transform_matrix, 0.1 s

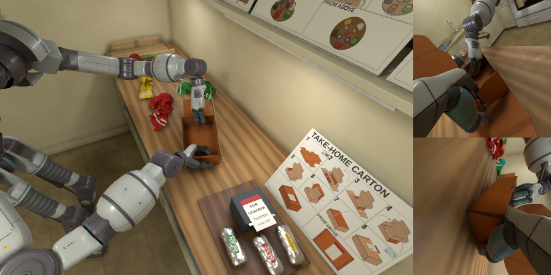R 810 -79 886, 80 0 -61, 1 100 0, 5, tips 19 53 151, 28 79 153, 6 78 152. L 779 162 934, 14 1 -99, -3 100 0, 21, tips 21 -38 152, 30 -79 154, 6 -79 153. Base. Camera 748 -695 1659, 5 71 -70, 100 -6 2
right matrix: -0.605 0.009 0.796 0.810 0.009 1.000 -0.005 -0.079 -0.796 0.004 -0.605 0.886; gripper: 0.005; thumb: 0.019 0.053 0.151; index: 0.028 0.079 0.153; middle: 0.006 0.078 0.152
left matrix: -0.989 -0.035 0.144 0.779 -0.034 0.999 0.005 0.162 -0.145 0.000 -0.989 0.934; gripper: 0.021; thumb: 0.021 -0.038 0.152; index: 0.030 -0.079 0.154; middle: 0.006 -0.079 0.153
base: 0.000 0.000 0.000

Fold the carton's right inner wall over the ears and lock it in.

right matrix: -0.524 -0.006 0.852 0.814 -0.005 1.000 0.003 -0.081 -0.852 -0.002 -0.524 0.862; gripper: 0.000; thumb: 0.024 0.074 0.142; index: 0.029 0.065 0.149; middle: 0.006 0.077 0.151
left matrix: -0.976 -0.034 0.213 0.761 -0.035 0.999 0.001 0.154 -0.213 -0.007 -0.977 0.971; gripper: 0.025; thumb: 0.021 -0.036 0.153; middle: 0.006 -0.079 0.154
